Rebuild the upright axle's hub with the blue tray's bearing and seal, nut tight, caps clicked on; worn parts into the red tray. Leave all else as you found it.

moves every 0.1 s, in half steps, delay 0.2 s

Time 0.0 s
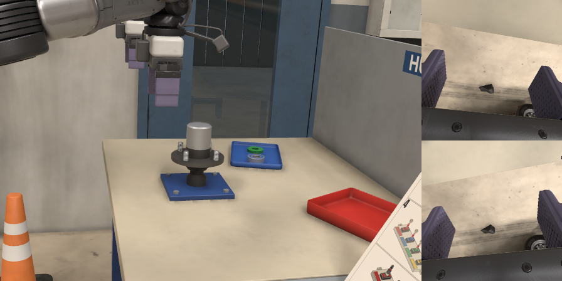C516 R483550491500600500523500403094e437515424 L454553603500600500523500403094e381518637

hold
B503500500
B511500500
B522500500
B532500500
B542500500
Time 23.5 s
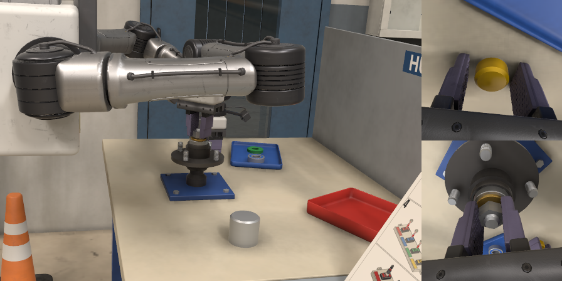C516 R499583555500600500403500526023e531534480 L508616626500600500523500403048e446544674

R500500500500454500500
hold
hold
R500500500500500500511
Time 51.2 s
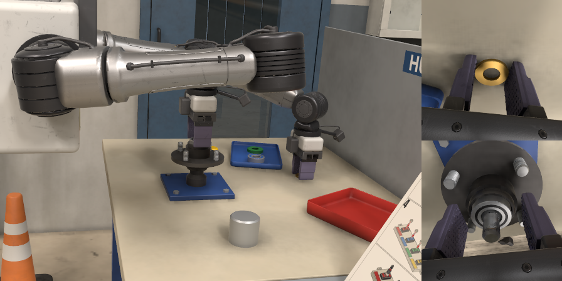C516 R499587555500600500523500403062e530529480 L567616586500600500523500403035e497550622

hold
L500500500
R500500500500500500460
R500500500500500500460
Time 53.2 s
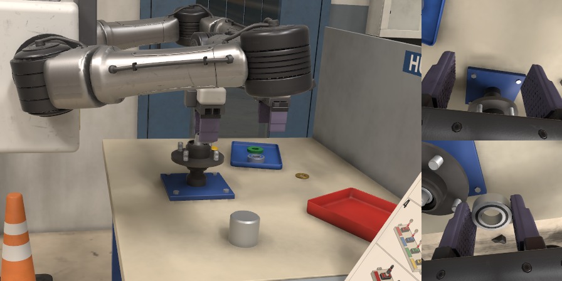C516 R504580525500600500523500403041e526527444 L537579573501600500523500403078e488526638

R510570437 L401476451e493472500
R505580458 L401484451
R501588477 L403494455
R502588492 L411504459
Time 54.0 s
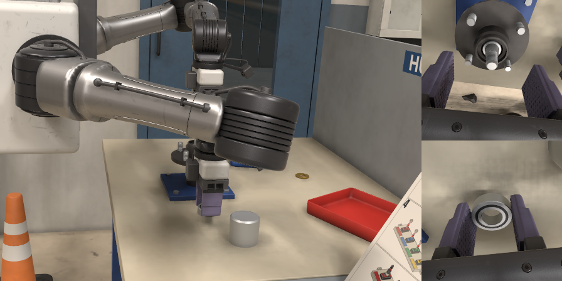C516 R506612508500600500523500403041e520547430 L500575555500600500523500403078e488520635

L499570498
L500556500
L500534500
L500514500
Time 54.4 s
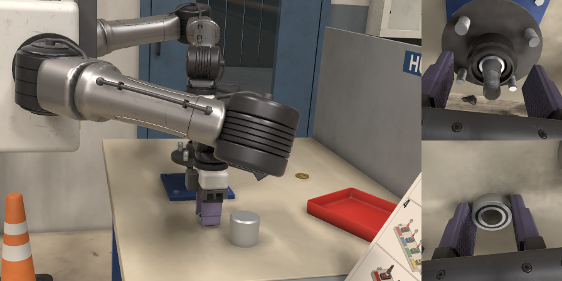C516 R506614508500600500523500403041e520547430 L499590555500600500523500403078e490529634

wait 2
R500500500500500500515 L500500500500500500460
L500500500500500500460
L500500500500500500460
hold
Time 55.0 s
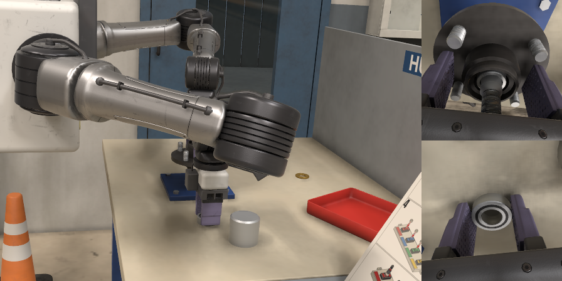C516 R506614508500600500523500403041e520547430 L499593555500600500523500403078e491530634

hold
L500500500500500500460
L500500500500500500460
L500500500500500500490
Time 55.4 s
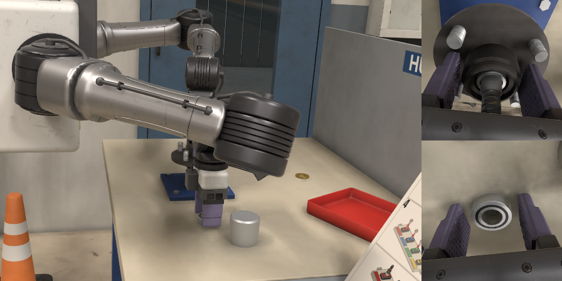C516 R506614508500600500523500403056e520547430 L499593555500600500523500403058e491530634

L500496500500500500490
L500476500500500500490
L500452500e493462500
L504432499
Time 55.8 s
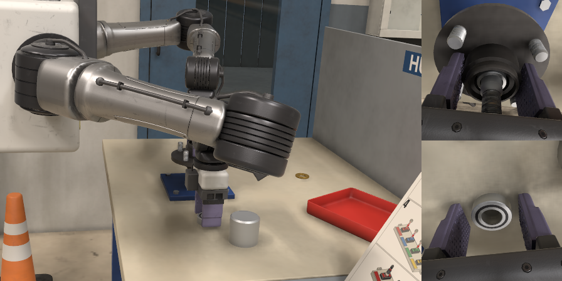C516 R506614508500600500523500403056e520547430 L499592555499600500523500403058e491530634

R503496501 L503416501
R503474501 L503414501
R501448502 L503420501
R499420503 L501428502
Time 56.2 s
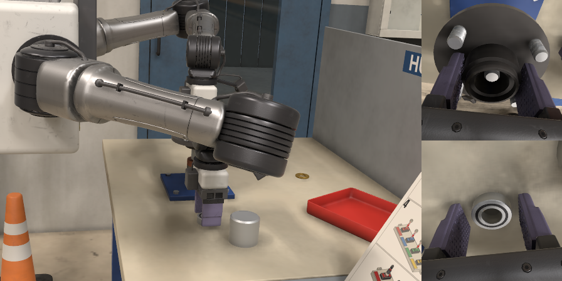C516 R506613508500600500523500403056e520547430 L499579555499600500523500403058e489522635

R501404509 L500434510
R498406528e510438522 L495452532
R494414548500500500493 L489472558
R490422570 L480490584e444506575
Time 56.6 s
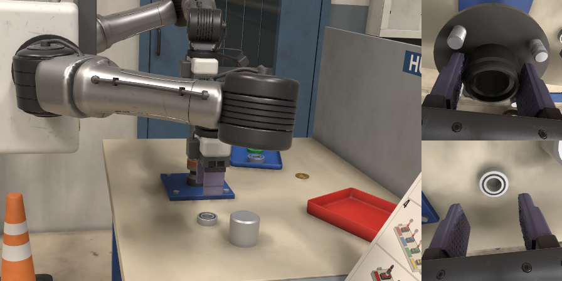C516 R506593510500600500523500403056e521535431 L498565558500600500523500403058e484514638

R487432584 L477502598e431514584
R487442591 L477516598e427526581
R486448592 L478526592e426532573
R486460597 L481540586e428536564
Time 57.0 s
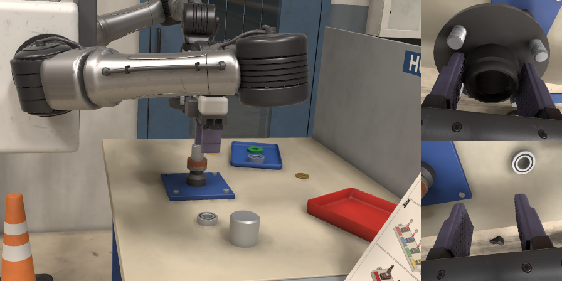C516 R503578527500600500523500403049e527524449 L494567577500600500523500403058e470518655

R486478599 L482552580e429542559
R485494595 L484562572e435546550
R488510581 L486568561e444546538
R493536551 L489578541e462546526
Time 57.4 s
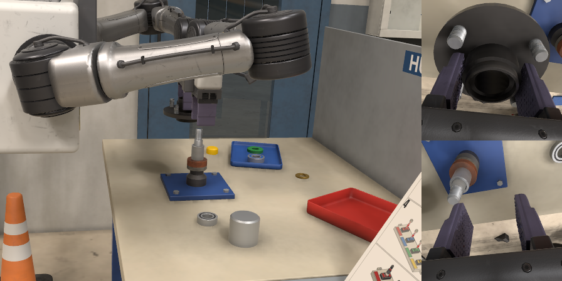C516 R500572548500600500523500403049e529520471 L490579594500600500523500403058e455527668

R498558521e505518521 L494584523e482544512
R501572504e508542509 L498582508e497542502
R502572499 L501574502e508538497
R500562500 L501552502e511524495
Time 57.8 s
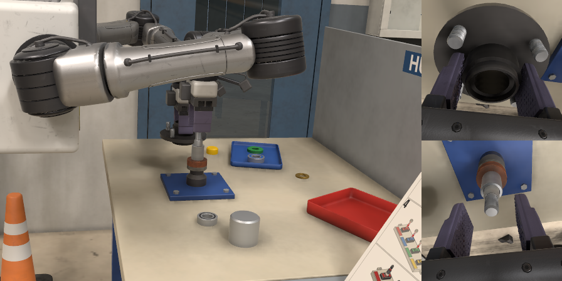C516 R499583555500600500523500403049e530525480 L488598601500600500523500403058e450538672

R501544502 L503530501e508510497
R501524502 L503508501
hold
hold
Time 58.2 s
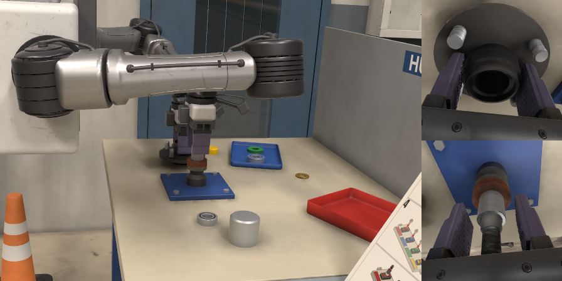C516 R499593555500600500523500403049e531532481 L488607601500600500523500403058e451542671

L500494500
R503498501500500500460 L500502500500500500514
R503498501500500500460
R501500502500500500460
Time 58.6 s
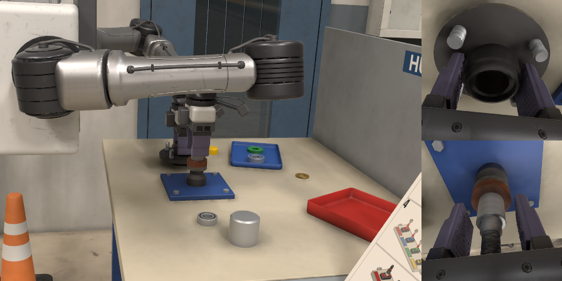C516 R499593555500600500523500403049e531532481 L488608601500600500523500403058e451542671

R500500500500500500460 L500500500
R500500500500500500465
hold
R500496500 L500496500
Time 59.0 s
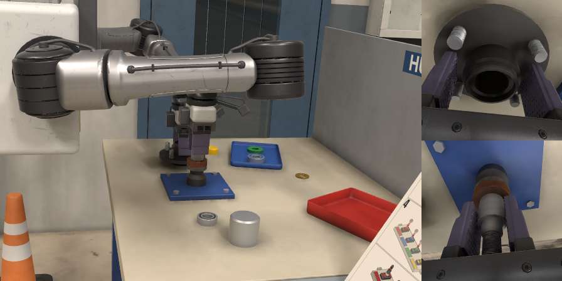C516 R499593555500600500523500403028e531532481 L488607601500600500523500403072e451542671

R500476500 L500476500
R500454500 L501452502
R500438500 L509438506498492504500
R500432500 L521436512497484509490
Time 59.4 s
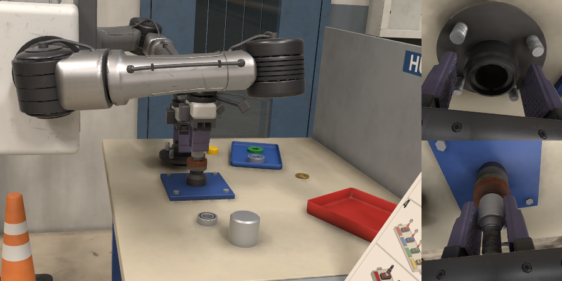C516 R499588555500600500523500403028e530529480 L488602601500600500523500403072e451540672

R500428500 L539454524494472519500
R502432499 L553478534491460526500
R510444490 L562492540486452529500e511498495
R524460479 L566498540483448529500
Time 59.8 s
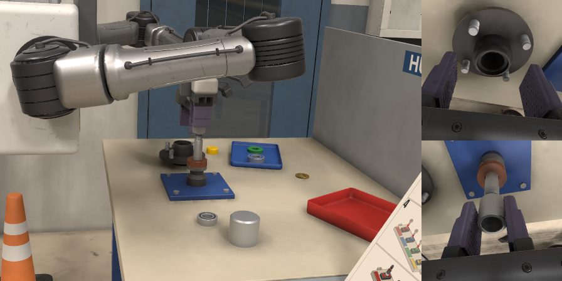C516 R499574555500600500523500403028e529521479 L496592606488599494542500409062e450536672

R549486459 L569500540481448525500
R570510443 L569502540477448523500
R578526434 L570500539475448520500
R578534434e495522419 L572500538474448518500
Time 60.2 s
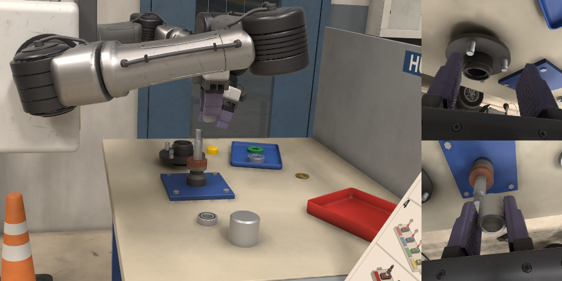C516 R509570547500600500523500403028e529521467 L510592615475592472574500433062e453538670

R577538435 L573498540472448516500
R578538437 L575498538470448513500e519522489
R575540436 L574502537468450510500e521522488
R575542436 L568508536470454506500
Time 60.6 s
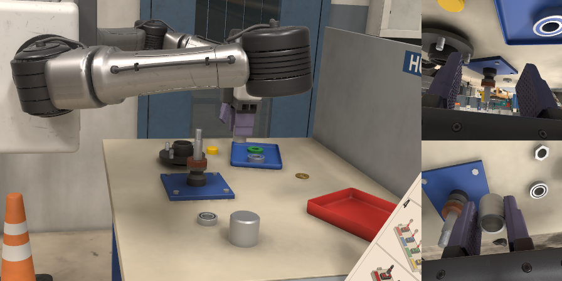C516 R526578532500600500523500403028e527527451 L527592623480580444594500466062e457543668

R570546443 L554530529478464503500
R560554449 L537548518484474501500
R543570463 L518556509493486500500
R526582477 L506548501
